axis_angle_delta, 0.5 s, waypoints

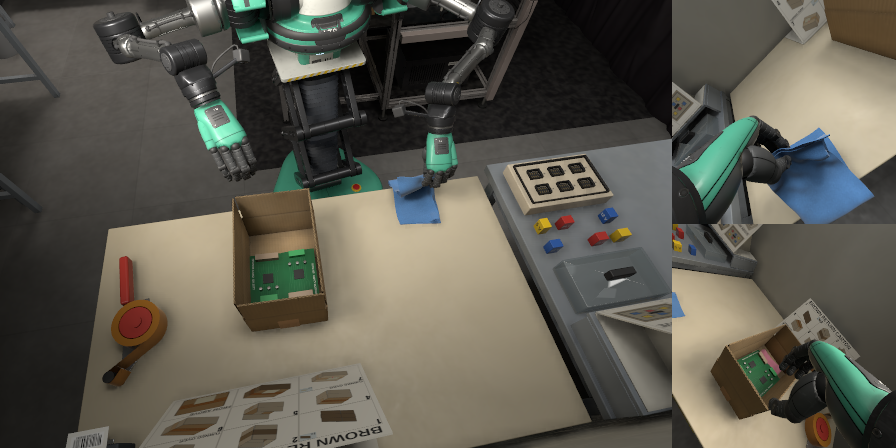R 499 -323 1095, 9 2 -100, 96 26 10, 45, tips 15 17 125, 21 77 125, 4 77 126, -12 77 121, -28 79 110. L 554 121 920, -8 3 -100, -96 25 9, 0, tips 15 -46 122, 22 -58 126, 3 -55 125, -12 -50 122, -27 -52 109. Base. Camera 1051 -308 1711, -48 17 -86, 33 94 0

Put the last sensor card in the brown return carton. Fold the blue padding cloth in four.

right position: 0.0 0.0 0.0; rotation: 0.89 0.39 0.22 0.1; gripper: 4.5; thumb: 0.0 0.0 0.0; index: 0.0 0.0 0.0; middle: 0.0 -0.1 0.0; ring: 0.0 0.0 0.0; little: 0.0 -0.1 0.0
left position: 2.5 -0.2 -3.5; rotation: 0.24 0.97 -0.04 14.7; thumb: 0.5 -3.0 -1.8; index: -0.2 2.3 -1.0; middle: 0.1 1.0 -0.5; ring: 0.0 -0.1 0.0; little: 0.0 0.0 0.0
base: 0.0 0.0 0.0
